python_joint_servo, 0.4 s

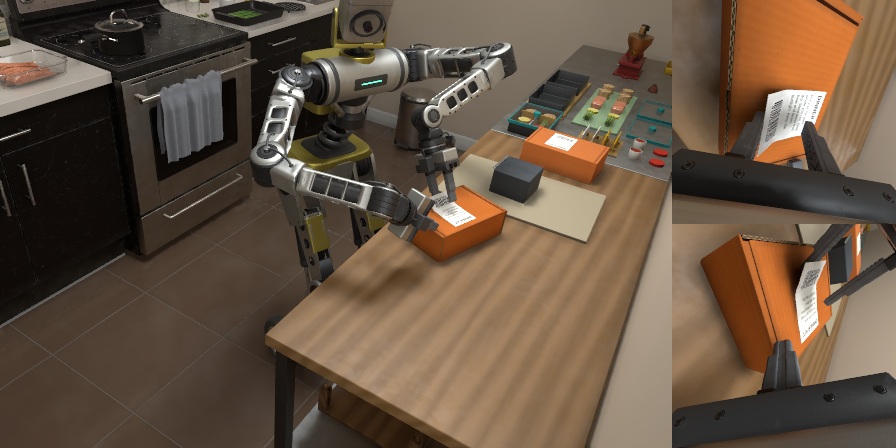R joints 67 45 -69 78 -55 65 18, 518 -119 939, 1 83 -56, -1 56 83, 0. L joints 109 9 -110 104 -107 72 10, 459 -21 955, 50 0 -86, 86 0 50, 46. Torso joints 388. Base. Camera 1255 -1028 1684, -64 53 -56, 60 80 7
right.servo_j([1.164, 0.784, -1.211, 1.359, -0.953, 1.138, 0.308])
right.gripper.move(0.000)
left.servo_j([1.900, 0.157, -1.925, 1.823, -1.870, 1.256, 0.179])
left.gripper.move(0.046)
torso.move(0.388)
base.move(0.000, 0.000, 0.000)

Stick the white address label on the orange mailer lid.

right.servo_j([1.158, 0.776, -1.223, 1.349, -0.968, 1.134, 0.307])
left.servo_j([1.923, 0.153, -1.926, 1.893, -1.867, 1.272, 0.246])
left.gripper.move(0.050)
torso.move(0.390)
